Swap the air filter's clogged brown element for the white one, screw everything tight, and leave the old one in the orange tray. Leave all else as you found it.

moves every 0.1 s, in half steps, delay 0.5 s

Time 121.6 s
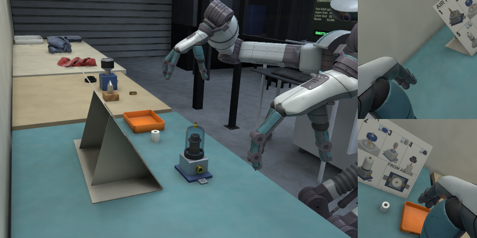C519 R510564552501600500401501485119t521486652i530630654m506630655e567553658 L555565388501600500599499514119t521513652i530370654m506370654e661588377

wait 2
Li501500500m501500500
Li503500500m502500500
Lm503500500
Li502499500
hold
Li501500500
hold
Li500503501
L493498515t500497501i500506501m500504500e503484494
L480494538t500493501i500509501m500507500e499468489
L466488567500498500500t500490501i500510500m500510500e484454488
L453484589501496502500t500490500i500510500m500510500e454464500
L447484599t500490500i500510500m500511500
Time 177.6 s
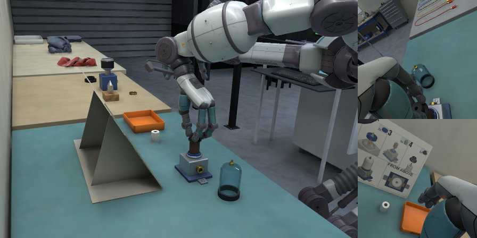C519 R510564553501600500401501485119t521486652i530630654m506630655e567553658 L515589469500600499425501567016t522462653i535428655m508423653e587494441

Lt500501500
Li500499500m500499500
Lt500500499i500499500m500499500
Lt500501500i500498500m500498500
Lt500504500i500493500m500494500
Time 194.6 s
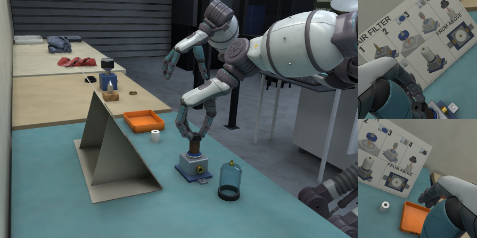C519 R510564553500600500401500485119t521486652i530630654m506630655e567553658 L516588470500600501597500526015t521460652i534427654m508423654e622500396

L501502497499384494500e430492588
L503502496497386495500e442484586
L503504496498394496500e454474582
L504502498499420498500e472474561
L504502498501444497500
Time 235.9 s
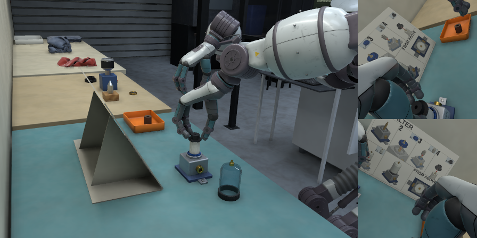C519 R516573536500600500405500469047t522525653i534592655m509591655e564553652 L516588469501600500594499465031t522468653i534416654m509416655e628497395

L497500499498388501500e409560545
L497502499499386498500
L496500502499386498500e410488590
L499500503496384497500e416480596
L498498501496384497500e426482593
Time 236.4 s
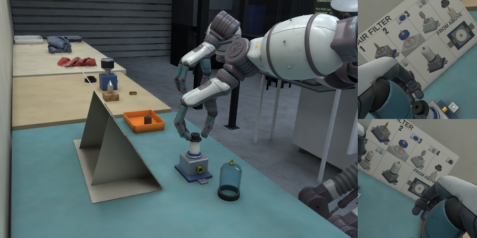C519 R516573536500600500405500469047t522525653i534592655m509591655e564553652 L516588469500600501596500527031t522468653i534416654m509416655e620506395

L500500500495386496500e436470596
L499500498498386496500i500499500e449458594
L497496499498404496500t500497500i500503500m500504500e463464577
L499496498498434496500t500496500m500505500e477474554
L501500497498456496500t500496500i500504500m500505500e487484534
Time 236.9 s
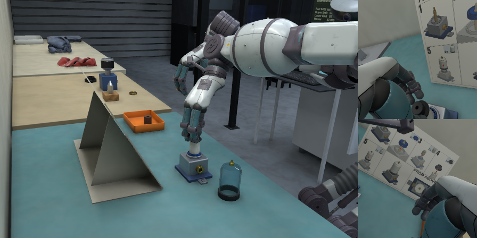C519 R516573536500600500405500469047t522525653i534592655m509591655e564553652 L515589469499600502541498591031t522468653i534416654m509416655e600512410

L499498498499464498500t499496500i500504500m500500499
L501502502499466498500t500501500i500504500e491488525
L501502502500468500500i500504500m500499500e497442557
L500500500500468500500i500504501e504414578
L500496500500478500500i500504500m500499500e504436562
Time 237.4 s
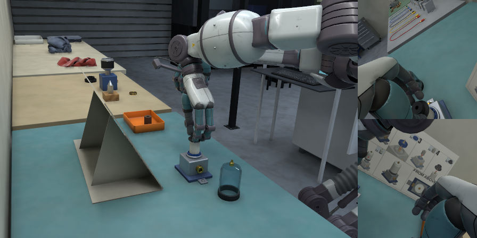C519 R516573536500600500405500469047t522525653i534592655m509591655e564553652 L515589469499600501453499588028t522466653i534417654m509418655e589505428

Li500506500
Lt500498500i499503499m500501500
L497502499500506500500t500491498i499505498m500505499
L498502501500540500500t501485496i498507497m500507498e510500481
L499500503500580500500e521510447
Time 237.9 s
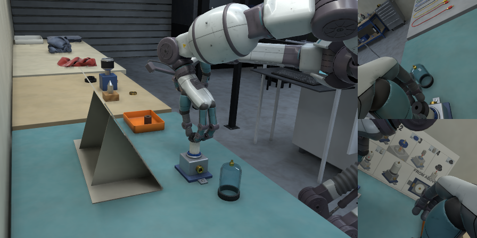C519 R516573536500600500405500469047t522525653i534592655m509591655e564553652 L515589469500600500427500568024t521466653i534424655m509419655e588495439

L501500502501608502500i499508498m500507498e529526416
L501500502501614502500t501486496i498510497m499508497e539532401
L501500502501616502500t501484495m499509496e545540395
L502500504501616502500e552554387
L504500503501616502500e562564380
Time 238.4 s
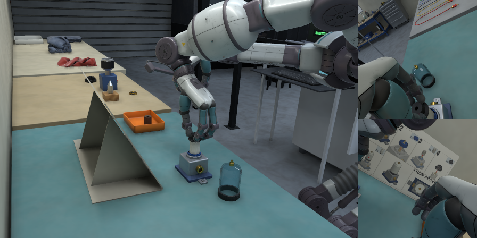C519 R516573536500600500405500469047t522525653i534592655m509591655e564553652 L515589469500600500430500572020t521464653i534426655m509420654e588492441

L504500503503614501500t501484496e571570379
L505500502503614501500e580584379
L504500500503614501500
L504500500503610501500
L504500500503606501500e580538429
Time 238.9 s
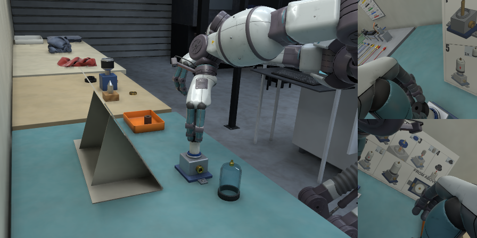C519 R516573536500600500405500469047t522525653i534592655m509591655e564553652 L515589469501600499508501600019t522463652i534426655m508420654e597500419

L504500500503598501500
L504500498504588500500
L504500498504582498500e537526471
L504500498502578499500
L504500498502574499500
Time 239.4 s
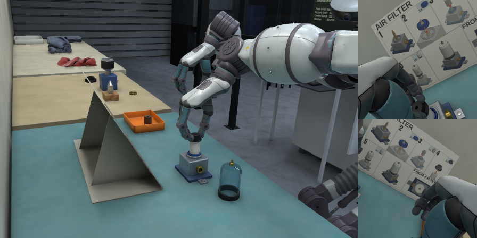C519 R516573536500600500405500469047t522525653i534592655m509591655e564553652 L515589469500600498591500541019t522462653i534425655m508419654e615517394

L504500498502572499500
Re500498500 L503500496502574499500e487554498
L503500496501576497500
L503500496501578497500
L501500497499584498500
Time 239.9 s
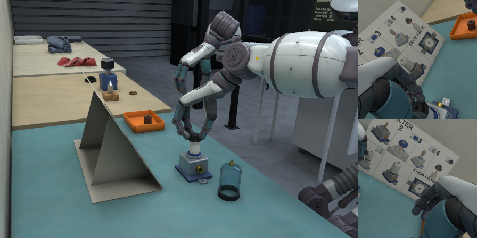C519 R516573536500600500405500469047t522525653i534592655m509591655e564553652 L516589470500600499594500467019t521462653i534425655m508419654e626523385

L501498497499590498500e438532536
L501500497499596498500
L501500497496604497500e415512565
L499498498496610497500
L499500498496614497500e405492588
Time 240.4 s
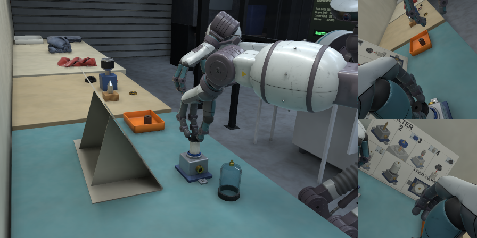C519 R516573536500600500405500469047t522525653i534592655m509591655e564553652 L516589469499600500556500417019t521462653i534425655m508419654e623535385

L499502498496614497500t502483495i498512496m500507498e411482592
L497500499495616498500
L498500501494616501500e433462587
L498500501494614501500e448424583
Re499502498 L498500501494614501500e464394579
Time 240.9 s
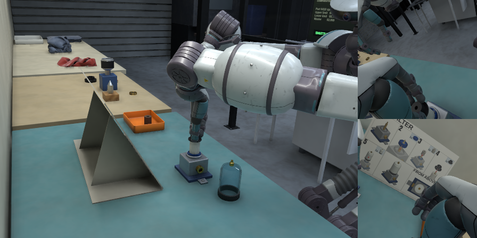C519 R515572536500600500405500469047t522525653i534592655m509591655e564552652 L516589469499600501475501403017t521461653i534425655m508422653e605540397

L498500501494614501500e475388575
L500500500496602500500e488410557
L500500500496562500500i498512496m500504499
hold
L502500499498504501500
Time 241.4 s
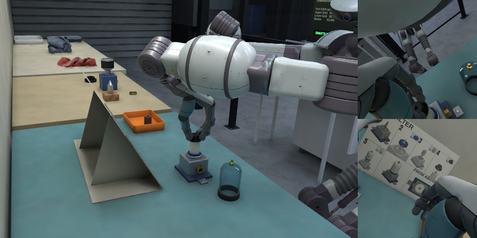C519 R516573536500600500405500469047t522525653i534592655m509591655e564553652 L515589469499600502405500467016t521462653i534426655m508424653e588533417

hold
Lt500482494
Lt500484495i498511496m500503499
Lt500493498i499505498m500501499
Lt501500500i500499500m500499500
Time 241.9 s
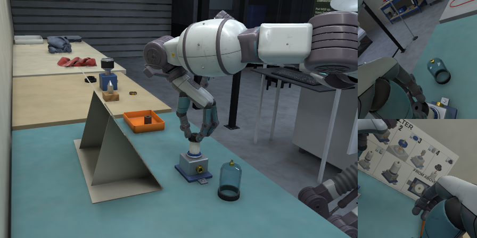C519 R516573536500600500405500469047t522525653i534592655m509591655e564553652 L515589469500600501406500533016t522462653i534426655m508424653e584516428

Lt501500500
Lt501500500i500498500m500499500
Lt500500499m500499500
Lt500501500i500498500m500498500
Lt499505500i500494500m500494501
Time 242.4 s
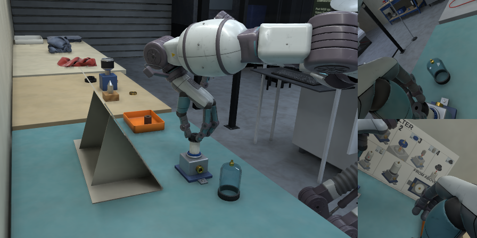C519 R516573536500600500405500469047t522525653i534592655m509591655e564553652 L515589469501600500406500533017t522462653i534426655m508424653e584516428

Lt499506500i500492500
Lt499503500
Lt500499500
L500500500500470500500
L500500500500426500500e506510485
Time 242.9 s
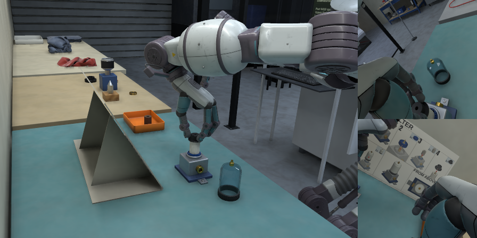C519 R516573536500600500405500469047t522525653i534592655m509591655e564553652 L515589469500600500406500533022t522465653i534423655m508422653e584516428

L501500497500394500500m501499501
L500500496500386500500e529508452
L503500496503386501500
L502498499503384501500i500501500
L504498498504384500500
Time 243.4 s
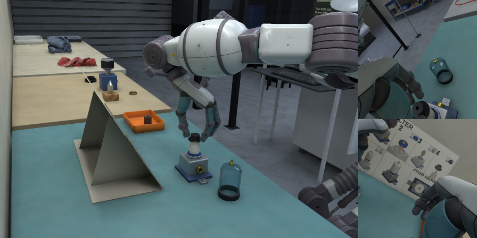C519 R516573536500600500405500469047t522525653i534592655m509591655e564553652 L515589469500600500402500521031t522468653i534416655m508417654e584517428

L502498499504384500500e579524402
L502498499505384502500
L503498501504384503500
L503496501504390503500
L504498503504396503500e587466443
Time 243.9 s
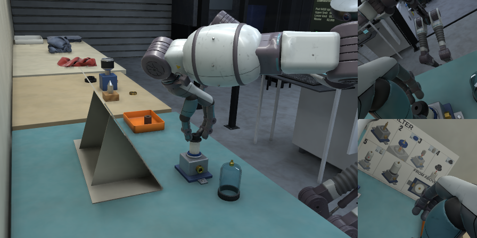C519 R516573536500600500405500469047t522525653i534592655m509591655e564553652 L516589469500600498428499431031t522468653i534416655m509416655e592519415

L501498502505404504500
L501498502505414504500e563442477
L501500502504424503500
L501500502501430502500
L501500502501436502500
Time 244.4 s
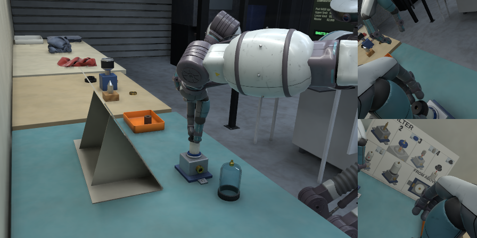C519 R516573536500600500405500469047t522525653i534592655m509591655e564553652 L516589469501600498516498401031t522468653i534417655m509416655e612521395

L500498500499440503500e518436520
L500498500499444503500e510460515
L498500501499444503500e501480511
L498502501499440503500e495502503
L498500501498436501500e487518498
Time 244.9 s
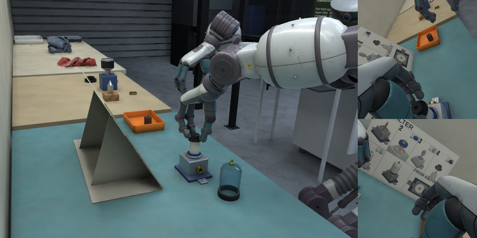C519 R516573536500600500405500469047t522525653i534592655m509591655e564553652 L516589469501600500575499434031t522468653i534417655m509416655e626506391

L500500500498434501500e478538494
L497500499498424501500e463548500
L497500499498406501500e440566510
L497500499498394501500e421566527
L497500499498388501500
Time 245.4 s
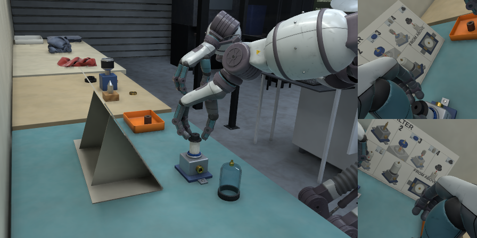C519 R516573536500600500405500469047t522525653i534592655m509591655e564553652 L516589469500600500596500473031t522468653i534417655m509416655e627498394

L496500502498386501500
L497498504497384499500e409482593
L498500501496384497500e417476598
L497498499496386497500e425480596
L499500498498386496500e434486591
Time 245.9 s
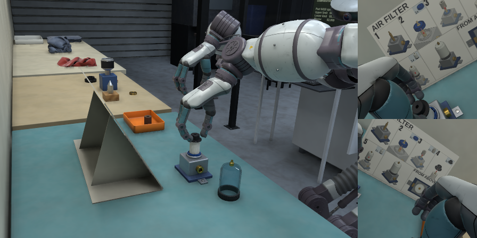C519 R516573536500600500405500469047t522525653i534592655m509591655e564553652 L516589469500600501590499543031t522468653i534417655m509416655e617511395

L499500498498386496500e443482588
L499500498498400496500t500497501i500505500m500504500e458482573
L500498500496428497500t500496501i500506500m500506500e474482553
L500498500498452496500t500495500i500507500m500506500e486482537
L500498500499462498500t499493499i500507499m499501499e488484532
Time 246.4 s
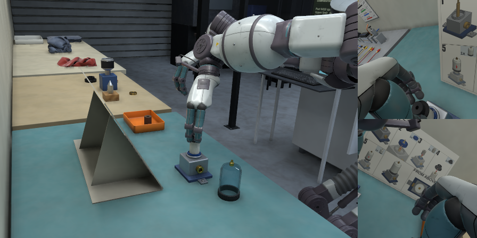C519 R516573536500600500405500469047t522525653i534592655m509591655e564553652 L515589469499600501505499600031t522468653i534417655m509416655e597509414

L500500500499462498500t500498499i500507499e494460544
L500502500499462498500i500503500e502426570
L500498500500470500500t502491498i499503499m500505499e505422572
Lt503483496i498505498m500508498
Lt503479494i498509496m500511496
